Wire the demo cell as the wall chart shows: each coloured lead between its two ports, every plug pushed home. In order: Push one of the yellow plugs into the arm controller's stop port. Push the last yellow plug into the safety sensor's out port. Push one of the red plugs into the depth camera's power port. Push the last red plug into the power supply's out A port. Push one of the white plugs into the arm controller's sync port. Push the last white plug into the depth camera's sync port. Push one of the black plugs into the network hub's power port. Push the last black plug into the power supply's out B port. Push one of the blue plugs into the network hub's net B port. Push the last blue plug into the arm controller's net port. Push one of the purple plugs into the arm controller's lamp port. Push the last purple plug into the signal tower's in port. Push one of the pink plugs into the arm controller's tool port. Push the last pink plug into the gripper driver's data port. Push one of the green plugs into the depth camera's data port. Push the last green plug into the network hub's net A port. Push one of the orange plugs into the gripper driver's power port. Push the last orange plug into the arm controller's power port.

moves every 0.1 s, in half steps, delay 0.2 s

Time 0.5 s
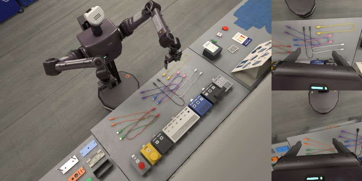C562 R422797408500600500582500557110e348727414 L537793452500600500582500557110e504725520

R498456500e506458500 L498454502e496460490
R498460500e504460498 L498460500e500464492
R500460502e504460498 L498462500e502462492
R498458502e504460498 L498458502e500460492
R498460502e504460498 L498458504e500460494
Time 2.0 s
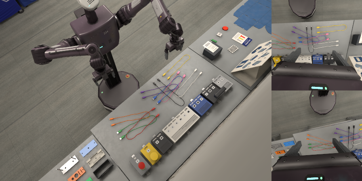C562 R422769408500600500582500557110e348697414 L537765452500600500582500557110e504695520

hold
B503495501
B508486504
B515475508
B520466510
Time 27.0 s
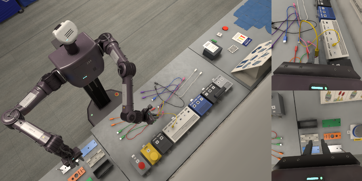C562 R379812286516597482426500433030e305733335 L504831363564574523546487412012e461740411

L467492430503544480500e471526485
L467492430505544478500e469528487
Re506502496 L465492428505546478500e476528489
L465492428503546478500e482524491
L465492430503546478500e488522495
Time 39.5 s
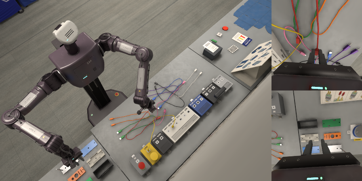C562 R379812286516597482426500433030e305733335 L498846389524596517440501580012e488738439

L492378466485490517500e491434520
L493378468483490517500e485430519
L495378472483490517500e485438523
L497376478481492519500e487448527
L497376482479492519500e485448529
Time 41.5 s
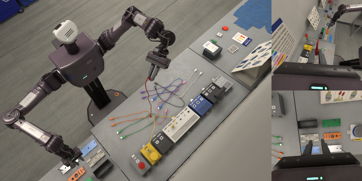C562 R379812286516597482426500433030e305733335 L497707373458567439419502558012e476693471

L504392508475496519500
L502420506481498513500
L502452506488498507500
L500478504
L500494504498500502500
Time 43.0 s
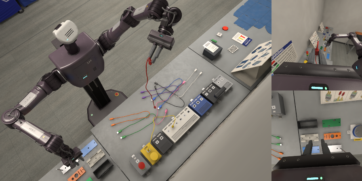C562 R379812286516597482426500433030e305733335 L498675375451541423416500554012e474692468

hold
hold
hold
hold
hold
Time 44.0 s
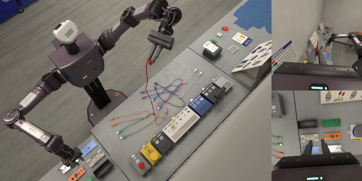C562 R379812286516597482426500433030e305733335 L498675375451541423416500554012e474692468

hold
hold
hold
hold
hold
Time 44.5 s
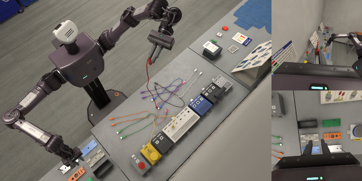C562 R379812286516597482426500433030e305733335 L498675375451541423416500554012e474692468

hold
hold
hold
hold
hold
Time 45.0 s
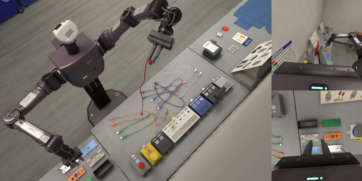C562 R379812286516597482426500433030e305733335 L498675375451541423416500554012e474692468

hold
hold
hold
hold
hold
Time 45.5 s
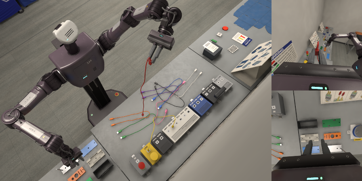C562 R379812286516597482426500433030e305733335 L498675375451541423416500554012e474692468

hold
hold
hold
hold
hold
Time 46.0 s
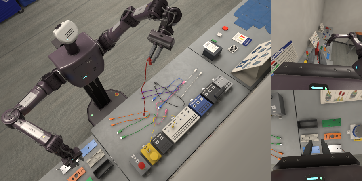C562 R379812286516597482426500433030e305733335 L498675375451541423416500554012e474692468

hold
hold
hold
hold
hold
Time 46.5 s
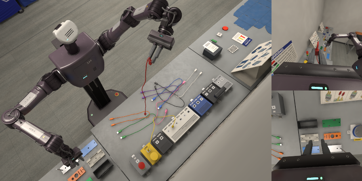C562 R379812286516597482426500433030e305733335 L498675375451541423416500554012e474692468

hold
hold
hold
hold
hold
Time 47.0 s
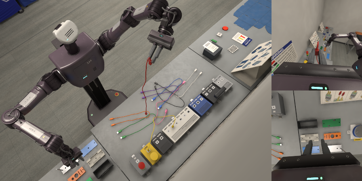C562 R379812286516597482426500433030e305733335 L498675375451541423416500554012e474692468

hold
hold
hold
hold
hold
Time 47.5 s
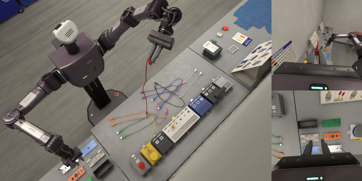C562 R379812286516597482426500433030e305733335 L498675375451541423416500554012e474692468

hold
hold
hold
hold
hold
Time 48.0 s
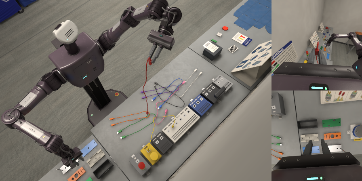C562 R379812286516597482426500433030e305733335 L498675375451541423416500554012e474692468

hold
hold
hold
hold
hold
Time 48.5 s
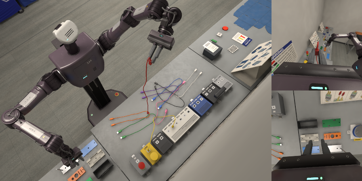C562 R379812286516597482426500433030e305733335 L498675375451541423416500554012e474692468

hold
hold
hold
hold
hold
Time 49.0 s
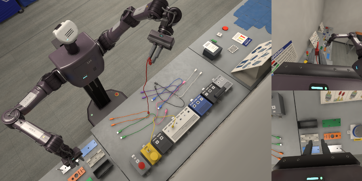C562 R379812286516597482426500433030e305733335 L498675375451541423416500554012e474692468

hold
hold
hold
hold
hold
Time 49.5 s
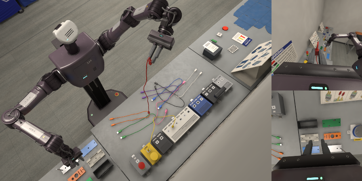C562 R379812286516597482426500433030e305733335 L498675375451541423416500554012e474692468

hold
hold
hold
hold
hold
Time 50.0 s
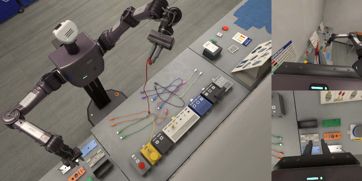C562 R379812286516597482426500433030e305733335 L498675375451541423416500554012e474692468

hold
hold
B500505500
B500513500
L504500508 B500522500
R506494508498500500500 B500531500
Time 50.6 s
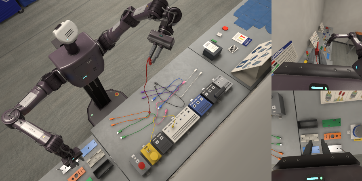C562 R380812286517597482426500433030e305733336 L498675375451541423416500554012e474692468

B500540501
B500547501
B500552500
B500556500
B500560501
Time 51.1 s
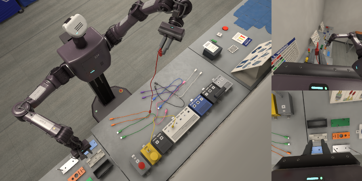C562 R394812299517597482426500433030e319733348 L513675388451541423416500554012e488692481

B500562501
B500563500
B500563500
B500562501
B499559501
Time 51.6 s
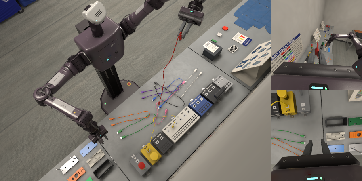C562 R419812321517597482426500433030e344733370 L537675410451541423416500554012e513692503

B499554500
B500548500
B500542501
B500534501
B500526500
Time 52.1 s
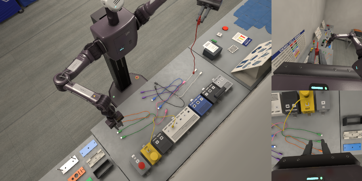C562 R443811343517597481426500433030e367733391 L562675433451541423416500554012e536692525

B500517500
B500508500
hold
hold
hold
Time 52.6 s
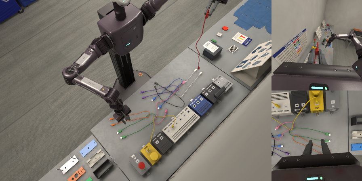C562 R453811351517597481426500433030e377733400 L571675441451541423416500554012e545692533

hold
hold
hold
hold
hold
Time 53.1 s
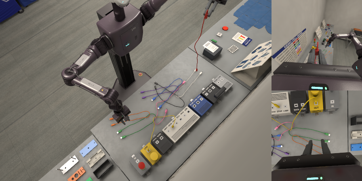C562 R452812350517597482426500433030e377733400 L570675440451541423416500554012e545692533

hold
hold
hold
hold
L492504506
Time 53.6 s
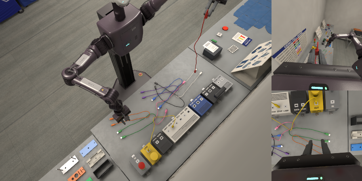C562 R452812350517597482426500433030e377733400 L570675440451541423416500554012e545692533

L484512505
L472522509
L459530510e540540540
L453534514e548554552
L453534516500502500500e544558548
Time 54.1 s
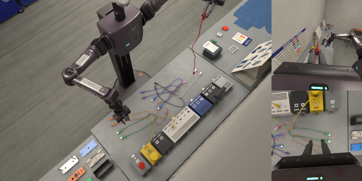C562 R452812350517597482426500433030e377733400 L567678440451541423415500553012e548694537

L451534514
L450534510
L450534510
L449534512
L449534512
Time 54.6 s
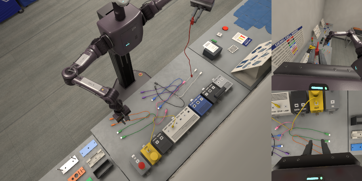C562 R452812351517597482426500433030e377733400 L554688443451541423416500554012e560710550

L451536512
L453538512
L456540510
L466548508
L476558507500498500500
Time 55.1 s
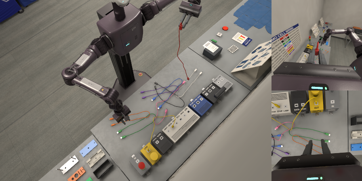C562 R452812351517597482426500433030e377733400 L541698445451541423416500554012e564721557

L488570505500496500500
L498582504500496500500
L508590502498494500500
L516596501498492500500
L524600503500488500500
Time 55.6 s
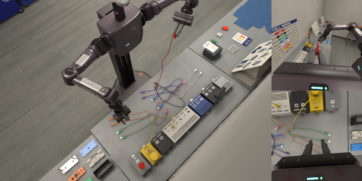C562 R452812351517597482426500433030e377733400 L535716446453541422414500552012e564732565

L532604505500484500500
L544608506500478500500
L552612506500472500500
L556612507500470500500
L556612509500470500500
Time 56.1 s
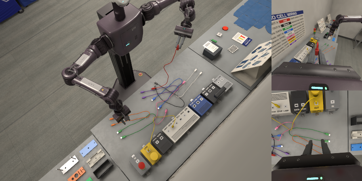C562 R452812351517597482426500433030e377733400 L543745446464541416408501539012e560742577

L556614509500470500500
L556614507500470500500
L556614507500468500500
L558612507500468500500
L558612507498470500500
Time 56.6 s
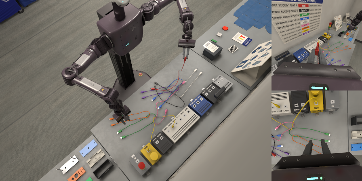C562 R452812351517597482426500433030e377733400 L559776447489541409401500512012e555747586

L558614507498470500500
L558610505500468500500
L560604501500470498500e528526455
L568590493500472498500
L581570482500472500500
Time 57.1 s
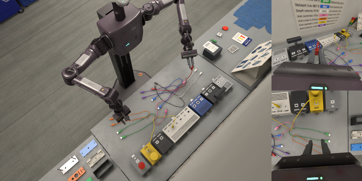C562 R452812351517597482426500433030e377733400 L575808449516541410402500482012e557752582

L591550470500472500500
L600530460498472500500
L602520453498474500500
L598516448500474500500e520526415
L583524446500470500500e514528409
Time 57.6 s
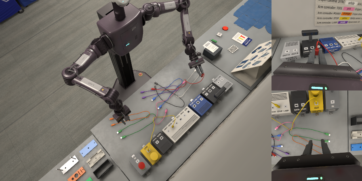C562 R452812351517597482426500433030e377733400 L599827443539541418410500457012e564760566

L564532449500470500500
L540538462500478500500
L521536477498486500500
L506526490498492500500
L500516498
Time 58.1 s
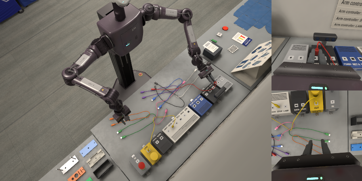C562 R452812350517597482426500433030e377733400 L620836429558541430423500436012e567769545

L500508502
L498504500
L498500500
hold
hold
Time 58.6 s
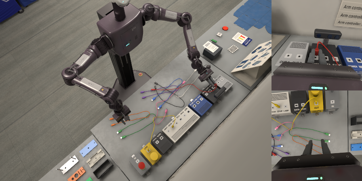C562 R452812351517597482426500433030e377733400 L621841428561540431425500434012e566772541

hold
hold
L500496502
hold
L500496500
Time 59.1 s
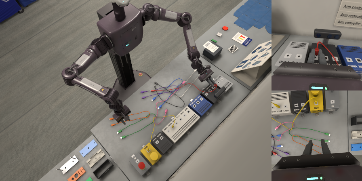C562 R452812351517597482426500433030e377733400 L620841428560541431425500434012e566772541

hold
L500498502
hold
hold
hold
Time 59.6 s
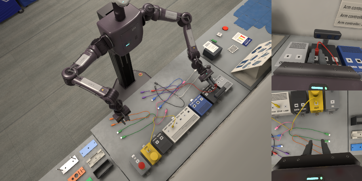C562 R452812350517597482426500433030e377733400 L621841428560541431425500434012e566772540

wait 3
L500504506
L500510510502500500500
L498512508
L500512504
L500514502
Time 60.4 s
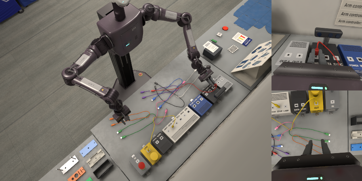C562 R452812351517597482426500433030e377733400 L621843429560541432425500434012e566772541

L498516502
L500522502
L500526502
L500524502
L500520502
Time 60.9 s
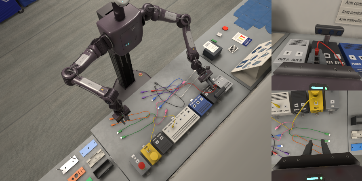C562 R452811351517597482426500433030e377733400 L621846429561540431425500434012e565774539

L500512502
L500506502
hold
hold
L500504502
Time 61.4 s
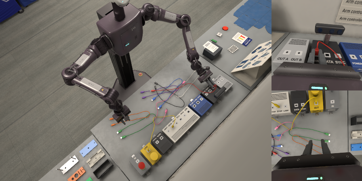C562 R452812350517597482426500433030e377733400 L621846429561540432425500434012e564775539

hold
L500504502502500502515
L500504502502500502514
hold
hold
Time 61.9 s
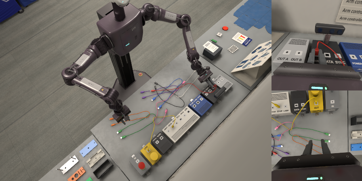C562 R452812351517597482426500433030e377733400 L621846429561541432425500434012e565775539

hold
hold
L496494504
L489486514500498500500
L479478523502498502500
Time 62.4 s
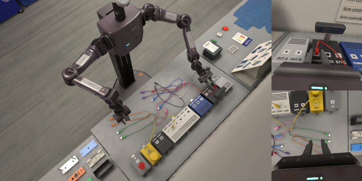C562 R452812350517597482426500433030e377733400 L621847429560542432425500434026e565775539

L462466532508494508500
L444460538511490513500
L423464527515488521500
L407476512519484527500
L402484502521480531500e503498470
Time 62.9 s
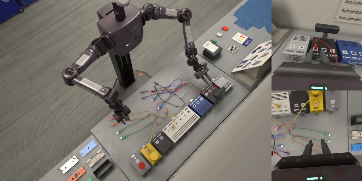C562 R452812351517597482426500433030e377733400 L611840436561550439429499429026e566769548

L400490495521480531500e502508446
L400492495523480533500
L394494497522478535500
L392496497520478537500e483526397
L388502497520478539500e483498391
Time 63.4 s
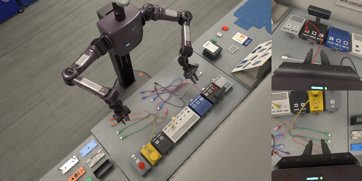C562 R452812350517597482426500433030e377733400 L584836436551577461444495418026e566769541

L386504497520478539500e489458391
L386506497520478539500e490432401
L388510501518476541500e486440419
L388514501516476541500e479458431
L386518501516478543500e478474445
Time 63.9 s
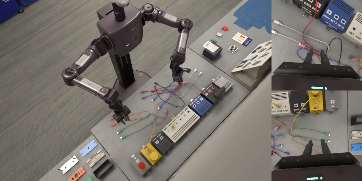C562 R452812350517597482426500433030e377733400 L553837434525595484463494407026e563764515

L386520497514478543500e478478453
L388524497510478543500e480484459
L388528497510478543500e481494469
L392528497508478542500e483514475
L396528497506480540500
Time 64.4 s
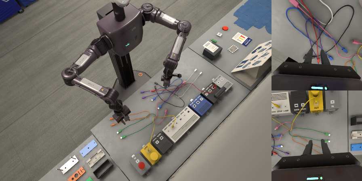C562 R452812350517597482426500433030e377733400 L522843434489599498486496401026e558756502

L416524500504484534500
L444514501503490522500
L470508501501494512500
L488506501
L498504502
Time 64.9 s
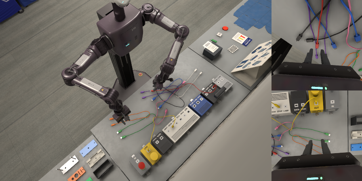C562 R452812350517597482426500433030e377733400 L500849433461592499501500400026e555764499

hold
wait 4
L502500504
hold
hold
L500498502500500500495
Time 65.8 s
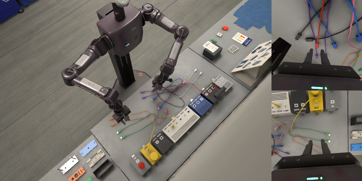C562 R452812350517597482426500433030e377733400 L500850433460592499502500400026e555765499

hold
hold
L500500504
hold
L494508502
L484520499
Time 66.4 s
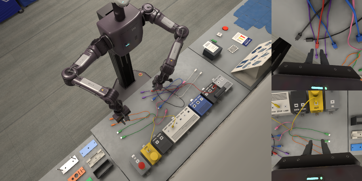C562 R452812350517597482426500433030e377733400 L500850433460592499502500400021e555765499

L480534499498498502500
L486544499
L494536502
L498516502500500500500
L506504502
